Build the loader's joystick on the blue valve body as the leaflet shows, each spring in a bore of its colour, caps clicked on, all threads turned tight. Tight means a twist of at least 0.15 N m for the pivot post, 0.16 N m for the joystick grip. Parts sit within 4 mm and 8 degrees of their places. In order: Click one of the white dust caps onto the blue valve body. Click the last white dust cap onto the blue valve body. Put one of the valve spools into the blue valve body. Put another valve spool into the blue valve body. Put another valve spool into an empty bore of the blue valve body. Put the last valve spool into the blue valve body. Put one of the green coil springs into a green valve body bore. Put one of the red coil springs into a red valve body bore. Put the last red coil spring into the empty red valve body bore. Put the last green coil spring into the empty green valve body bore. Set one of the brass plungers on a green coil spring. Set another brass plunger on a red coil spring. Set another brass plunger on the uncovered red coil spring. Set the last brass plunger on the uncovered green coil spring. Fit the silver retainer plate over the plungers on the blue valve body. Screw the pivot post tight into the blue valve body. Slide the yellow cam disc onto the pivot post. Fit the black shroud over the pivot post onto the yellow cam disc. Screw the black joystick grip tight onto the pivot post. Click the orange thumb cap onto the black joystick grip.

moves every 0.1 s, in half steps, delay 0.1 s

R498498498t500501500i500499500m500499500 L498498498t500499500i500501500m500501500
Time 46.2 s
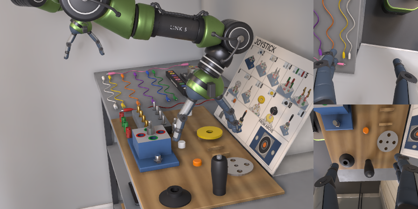C522 R524612485500600500596500529126t500425646i512574647m488574647e461526475 L419612684500600500404500471126t500575645i512426647m488426647e390539617

R498500509502492498500t500509500i500491500m500491500 L501496494500508500500t500491500i500509500m500509500
R500502529505480493500t500512500i500488500m500488500 L505494487500520500500t500488500i500512500m500512500
R500504555508462490500t500511499i500489499m500489499 L516492470502540498500t500489500i500511500m500511500
R497506582512444487500t500510499i500490499m500490499 L527488453502556498500t500489500i500511500m500511500
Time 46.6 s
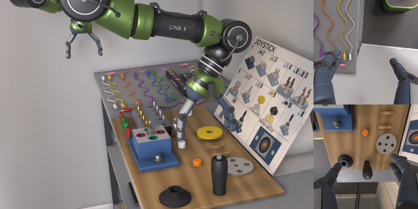C522 R525612488502600501594498535111t500435646i512563647m488563647e460527476 L419612683500600500403500477112t500565646i512436647m488436647e390539616

R490504605514428487500t500511500i500489500m500489500 L539486432502570498500t500489500i500511500m500511500
R477504622514416487500t500512500i500488500m500488500 L549480416500580498500t500489500i500511500m500511500
R464500628512406487500t500512500i500488500m500488500 L557478404500586498500t500489500i500511500m500511500
R454498629510400488500t500512500i500488500m500488500 L563476396499590496500t500489500i500511500m500511500
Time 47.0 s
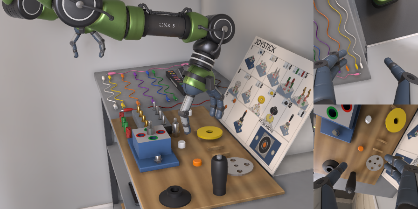C522 R523613506507599510571488569083t500449645i512550647m488550647e454531483 L426609672501600500402502517085t500552646i512449647m488449647e388546604

R441494625506396490500t500512500i500488500m500488500 L565476394499590496500t500489500i500511500m500511500
R430490620503394493500t500512500i500488500m500488500 L566476391499590496500t500489500i500512500m500512500
R420488612497392495500t500512500i500488500m500488500 L566474391498590498500t500489500i500512500m500512500
R413484601493392495500t500512500i500488500m500488500 L567474393498590498500t500488500i500512500m500512500
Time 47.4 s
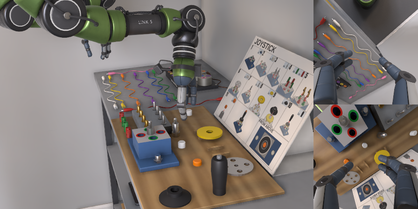C522 R514613527503599517519483597054t500464646i512535647m488535647e443537491 L438606655503600498423503564058t500538646i512463647m488463647e384553590

R416484584489402496500t500502500i500499500m500499500 L567474393498592498500t500488500i500512500m500512500
R426482565487416499500t500510497i500492498m500492498 L565476396497592497500t500494499i500505499m500505499
R442486545489436498500t500505500i500496500m500496500 L562478399498590498500t500483495i500513497m500513497
R459488527492454500500 L561478403496586499500t500494498i500504499m500504499
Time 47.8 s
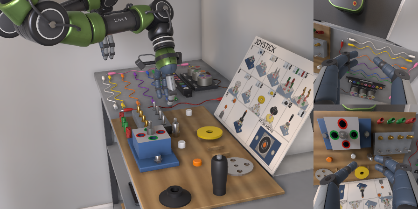C522 R500610541497599510465489593035t500474644i512526646m488527646e431543496 L449602637501600496466505594034t500526645i512475646m488475646e380555581

R474492514496472499500t500502500i500498500m500498500 L552482417496578499500t500486495i500511497m500511497
Rt500516495i500487497m500487497 L541484434498568498500t500506502i500497501m500497501
R494498501t500501500i500499500m500499500 L525490456498552498500t500507503
Rt500506499i500494499m500494499 L515494474498536498500
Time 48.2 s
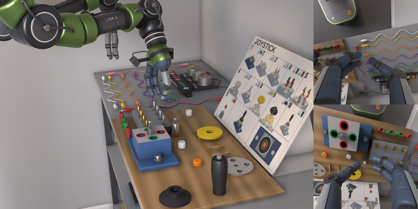C522 R496609544496600507450492587018t500484643i512519645m488519645e427545496 L457599624499600494510506599020t500518643i512481645m488481645e378556577

Rt500492503i500505502m500505502 L506496489500522498500
R498498498
Ri500504501m500504501 L499498496
hold
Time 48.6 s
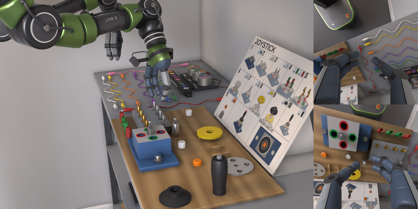C522 R496609544496600507450492586027t500478646i512522647m488522647e426545496 L459599622499600494523506597029t500524646i512477646m488477646e377557576

Rt500499500
hold
L498498498
hold
R497498497 L496496499
L495496497
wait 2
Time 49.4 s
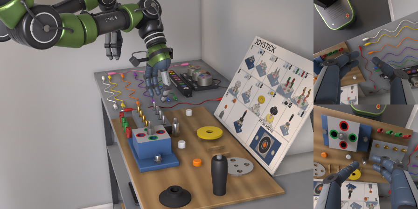C522 R496609544496600507451492587030t500476646i512523647m488523647e426545496 L459598622499600494523506597029t500524646i512477646m488477646e376557575

hold
R498498498 B501499499
B509494494
B520485486
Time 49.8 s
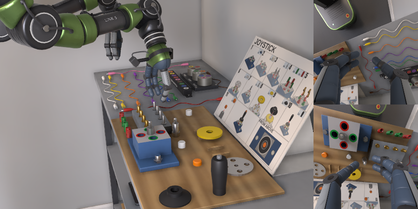C522 R496609543496600507451492587030t500476646i512523647m488523647e426545496 L459598621499600494523506597029t500524646i512477646m488477646e376557575

B528478481
L512500491500500502500 B527478481
B519486487
hold
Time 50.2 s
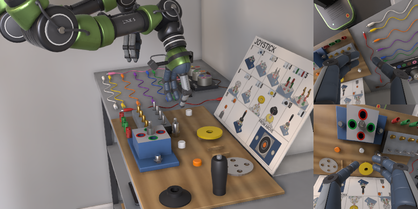C522 R512610530496600508455492589030t500476646i512523647m488523647e437545488 L479599610498600494528507596029t500524646i512477646m488477646e391557570

hold
hold
L486498508
hold
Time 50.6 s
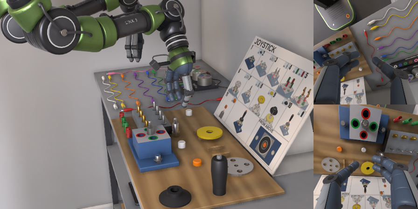C522 R510608531497600507455492589030t500476646i512523647m488523647e438546486 L477598611499600493528507596029t500524646i512477646m488477646e393557568

hold
hold
hold
hold
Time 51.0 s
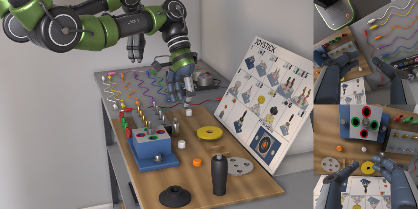C522 R513610530496600508456492589030t500476646i512523647m488523647e439545487 L480599610498600494528507596029t500524646i512477646m488477646e394557569

hold
hold
hold
hold
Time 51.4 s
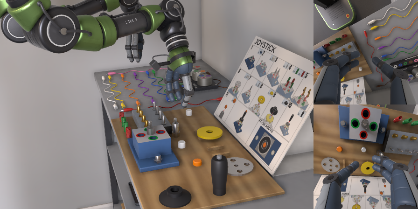C522 R511609531497600507456492589030t500476646i512523647m488523647e439545486 L478598611499600493528507596029t500524646i512477646m488477646e394557569

R503504497 L503504497
R499516496e502514501 L499514496e502516499
R497532497e500532500 L495532497e500534500
R493550498e502548501 L495550497e500548500
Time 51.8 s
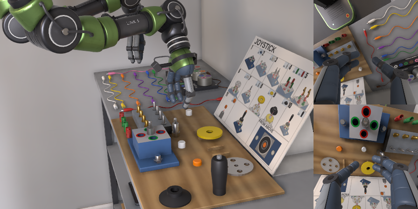C522 R512611530497600507456492589030t500476646i512523647m488523647e439545487 L479600610498600494528507596029t500524646i512477646m488477646e394557569

R496558499e502552501 L496560499e502554501
R498562499e505552503 L498562499e502554501
R499556498e503552503 L499554498e502554501
R499540498e502550501 L499538498e505552503
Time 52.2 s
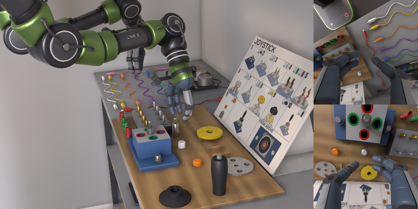C522 R511620530497600507456492589030t500476646i512523647m488523647e439554487 L478610610498600493528507596029t500524646i512477646m488477646e394565569

hold
hold
hold
hold
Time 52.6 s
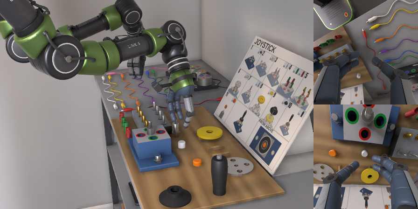C522 R511624530497600507456492589030t500476646i512523647m488523647e439560486 L478613610498600493528507596029t500524646i512477646m488477646e394572569

hold
L499500498
R499500498
R499508498
R502518499
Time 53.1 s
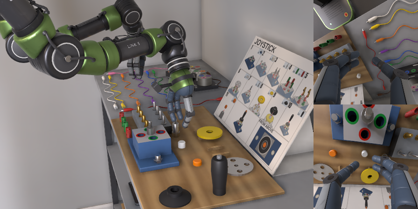C522 R511624530497600507456492589030t500476646i512523647m488523647e439560486 L478614610498600493528507596029t500524646i512477646m488477646e394572569

R502530499
R502538501
R502534501
R502524499
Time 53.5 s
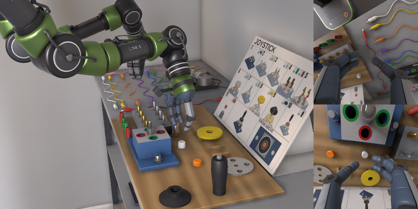C522 R512629531497600507456492589030t500476646i512523647m488523647e440560487 L478613610498600493528507596029t500524646i512477646m488477646e394572569

R502512499
R499506498
hold
hold
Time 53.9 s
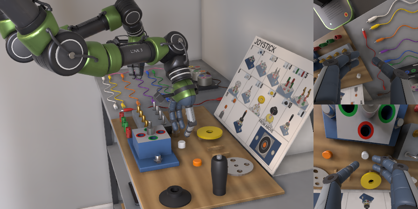C522 R512632531497600507456492589030t500476646i512523647m488523647e441559488 L478614610498600493528507596029t500524646i512477646m488477646e394572569

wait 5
R498500499
R497504497
R495508497
R493512496
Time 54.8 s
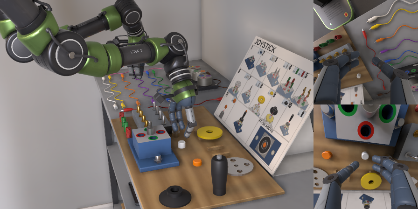C522 R512632531497600507456492589030t500476646i512523647m488523647e441559488 L478614610498600493528507596029t500524646i512477646m488477646e394572569

R493512498
R493512498
R495512497
R495512497
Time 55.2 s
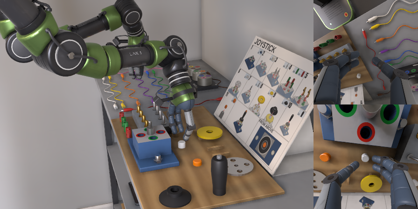C522 R512635531497600507456492589030t500476646i512523647m488523647e441559488 L478614610498600493528507596029t500524646i512477646m488477646e394572569

R497512497
R497510497
R498510499
R498512499
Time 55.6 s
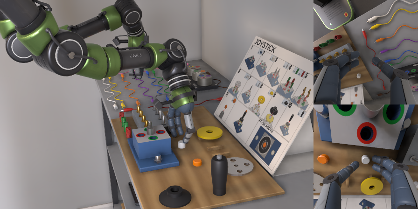C522 R511637531497600507456492589030t500476646i512523647m488523647e441559488 L478614610498600493528507596029t500524646i512477646m488477646e394572569

R498512499
R498512499
R499510498
R499512498
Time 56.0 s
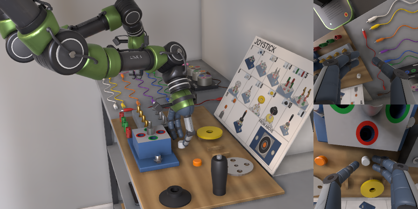C522 R511639531497600507456492589030t500476646i512523647m488523647e441558488 L478614610498600493528507596029t500524646i512477646m488477646e394572569

R499510498
R499508498
R498506499
R498506499
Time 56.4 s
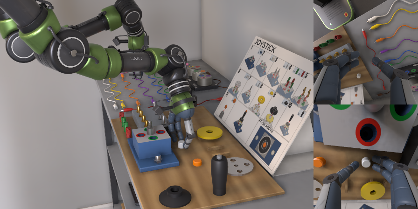C522 R511641531497600507456492589030t500476646i512523647m488523647e442558489 L478614610498600493528507596029t500524646i512477646m488477646e394572569

R498504499
R498504499
R499504498
R499506496
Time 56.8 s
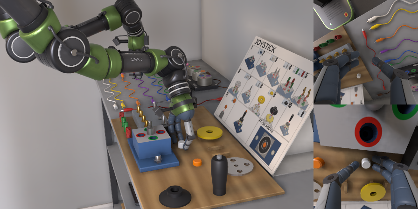C522 R511642531497600507456492589030t500476646i512523647m488523647e442558489 L478614610498600493528507596029t500524646i512477646m488477646e394572569

R497506497
R498498499
hold
Rt500499500
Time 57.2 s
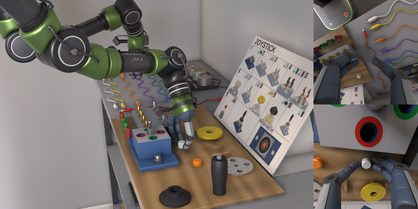C522 R511642531497600507456492589029t500477645i512523647m488523647e442557489 L478614610498600493528507596029t500524646i512477646m488477646e394572569

Rt500499500
hold
hold
R499500498t500504500i500495500m500495500
R499500498498500501500
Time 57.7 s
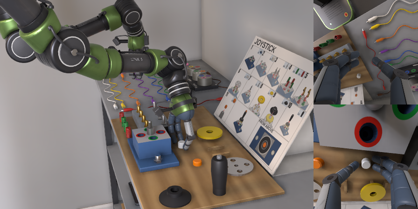C522 R511642531497600507456492589030t500476645i512523647m488523647e442558489 L478614610498600493528507596029t500524646i512477646m488477646e394572569

Rt500505500i500495500m500495500
Rt500505500i500495500m500495500
R499500498t500505500i500495500m500495500
Rt500505500i500495500m500495500
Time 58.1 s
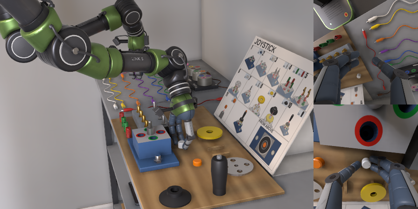C522 R511642531496600506456493589018t500481646i512516647m488516647e443557490 L478614610498600493528507596029t500524646i512477646m488477646e394572569

Rt500505500i500495500m500495500
R498500499t500502499i500499499m500499499
Rt500506497i500496498m500496498
Rt500511495i500492496m500492496
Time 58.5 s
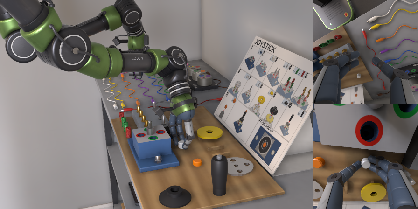C522 R511642530496600506456493589015t500483646i512514647m488514647e443557490 L478614610498600493528507596029t500524646i512477646m488477646e394572569

Rt500513495i500490496m500490496
hold
R498490499
R497480497502498499500
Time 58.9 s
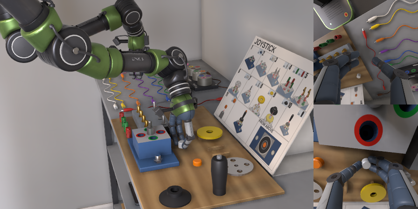C522 R511642531496600506456493589012t500485645i512513646m488514646e443557490 L478614610498600493528507596029t500524646i512477646m488477646e394572569

R497464497502494499500
R496448495500486500500
R492426488500472500500
R485412477500456500500
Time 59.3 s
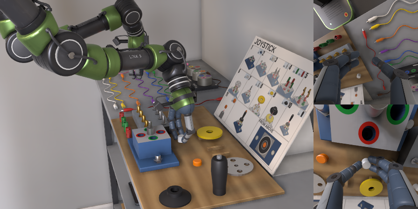C522 R511636530496600507451492587012t500485645i512513646m488514646e441559488 L478614610498600493528507596029t500524646i512477646m488477646e394572569

R475414461500436500500
R465424448500422500500
R458446439500412500500
R457464433500410500500
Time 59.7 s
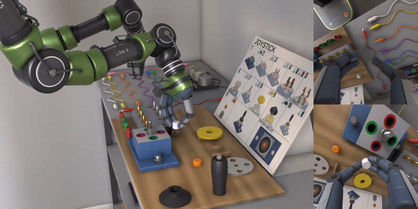C522 R507623525494600505424492564012t500485645i512513646m488514646e431566480 L478614610498600493528507596029t500524646i512477646m488477646e394572569

R457484433500408500500
R457498435500408500500
R458510437499410498500
R461520442499414498500
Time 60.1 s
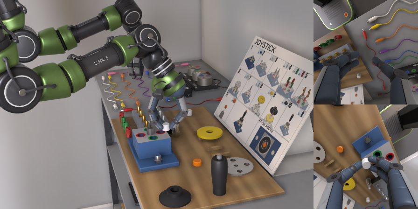C522 R500620514491600501402491517012t500485645i512513646m488514646e419571467 L478614610498600493528507596029t500524646i512477646m488477646e394572569

R466526451499424498500
R475528463500438500500
R483526476500456500500
R490520486502470499500
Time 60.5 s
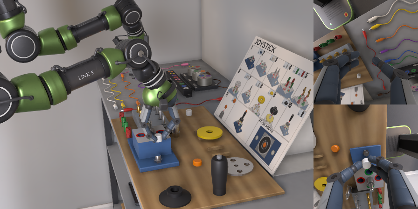C522 R495625506492600498403492475012t500485645i512513646m488514646e408573459 L478613610498600493528507596029t500524646i512477646m488477646e394572569

R494514493
R497508497500492500500
R498502499500496500500
hold
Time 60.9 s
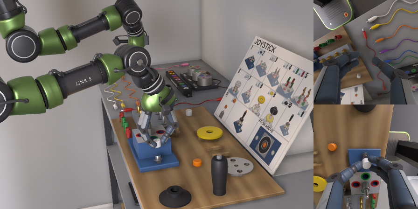C522 R494627505493600497406492466012t500485645i512513646m488514646e406574458 L479614610498600494528507596029t500524646i512477646m488477646e394572569

hold
hold
hold
R499500498
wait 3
R498500499498500501500
R499506498497500503500
R499510498
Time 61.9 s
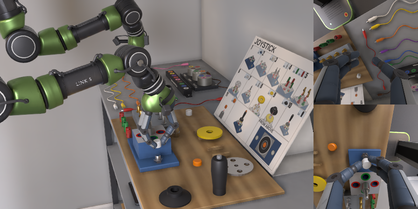C522 R494627505493600497407492465012t500485645i512513646m488514646e406574458 L478614610498600494528507596029t500524646i512477646m488477646e394572569

R499512498
R499512498
R498512499
R498512499
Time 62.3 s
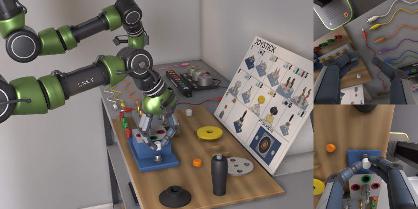C522 R494629505491600496407490465012t500485645i512513646m488514646e407574458 L479614610498600493528507596029t500524646i512477646m488477646e394572569

R498512499
R498512499
R498512499
R498512499
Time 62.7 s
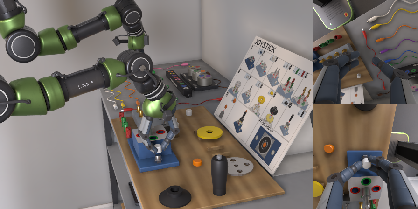C522 R494631505491600496407490465012t500485645i512513646m488514646e407574458 L478613610498600494528507596029t500524646i512477646m488477646e394572569

R498512501
R500512500
R500512500
R498512499
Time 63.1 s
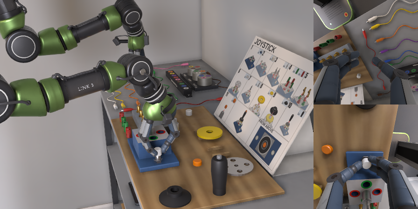C522 R494634505491600496407490465012t500485645i512513646m488514646e407574458 L478614610498600494528507596029t500524646i512477646m488477646e394572569

R498512499
R498512499
R499510498
R499506498
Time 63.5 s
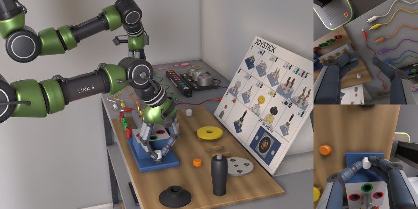C522 R494636505491600496407490465012t500485645i512513646m488514646e407574458 L478614610498600493528507596029t500524646i512477646m488477646e394572569

hold
hold
hold
Rt500505498i500495498m500495498
Rt500499500i500499500m500499500
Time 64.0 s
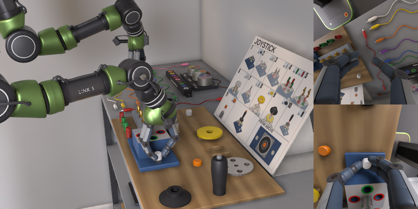C522 R494637505491600496407490465012t500485645i512513646m488514646e407574458 L478614610498600493528507596029t500524646i512477646m488477646e394572569

Rt500498500i500502500m500501500
Rt500498500i500503500m500503500
Rt500497500i500504500m500504500
hold
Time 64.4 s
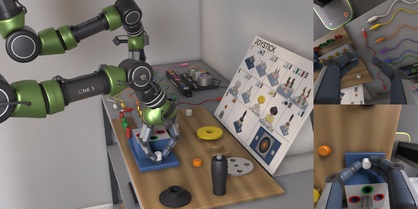C522 R494637505491600496407490465017t500482645i512516646m488516646e407574458 L478614610498600493528507596029t500524646i512477646m488477646e394572569

R498496499t500499500m500502500
R498490499t500499500i500502500m500502500
R496482499501500498500t500499500i500502500m500502500
R496474499503500495500
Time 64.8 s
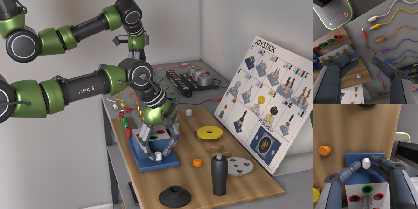C522 R494636504491600496407490465022t500480645i512519647m488519647e407574458 L479614610498600494528507596029t500524646i512477646m488477646e394572569

R496474499504500493500t500499500
R496478499504500493500i500501500
R496486499504500493500
hold
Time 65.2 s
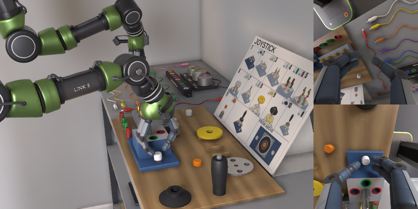C522 R494632505495600498406495465024t500479645i512520647m488520647e405574457 L478613610498600494528507596029t500524646i512477646m488477646e394572569

hold
hold
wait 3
Rt500504500i500495500m500495500
hold
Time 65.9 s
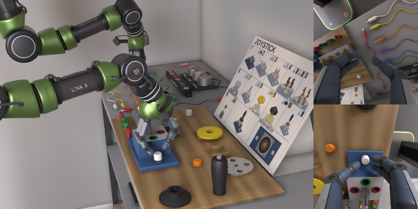C522 R494632505496600499406496465024t500479645i512521647m488520647e404574456 L478614610498600494528507596029t500524646i512477646m488477646e394572569

Ri500495500m500495500
R500500500t500504501i500495500m500495500
Ri500495500m500495500
Rt500504500i500495500m500495500
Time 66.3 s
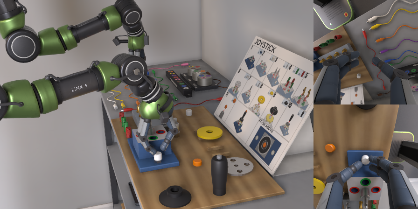C522 R494632505496600499406496465013t500484646i512514647m488514647e404574456 L478614610498600494528507596029t500524646i512477646m488477646e394572569

Rt500506500i500495500m500495500
R498500499t500506500i500495500m500495500
R498502499t500505500i500495500m500495500
Rt500506500i500495500m500495500
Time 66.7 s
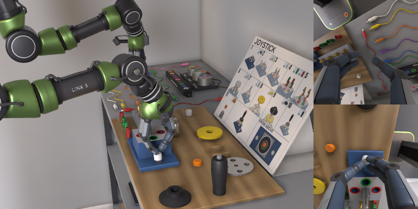C522 R494632505496600499406496465001t500490646i512508647m488508647e404574457 L478614610498600494528507596029t500524646i512477646m488477646e394572569

R498506499t500506497i500495498m500495498
R498508499t500514493i500489495m500489495
R498512499t500520489i500484492m500484492
R495514497t500514493i500489495m500489495
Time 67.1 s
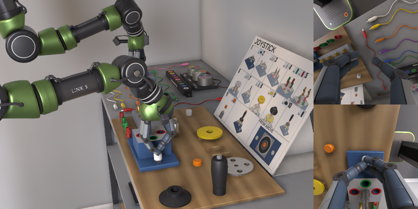C522 R494633505496600499406496465000t500497644i512503645m488503645e404574456 L478614610498600494528507596029t500524646i512477646m488477646e394572569

R493516498t500518489i500485492m500485492
R493522496
R493526496
R493526496
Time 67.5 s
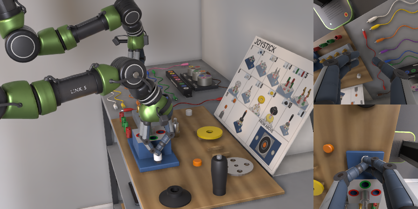C522 R494634505497600499406497465000t500499642i512501644m488501644e404574456 L478613610498600494528507596029t500524646i512477646m488477646e394572569

R493528496
R493530496
hold
Rt500516491
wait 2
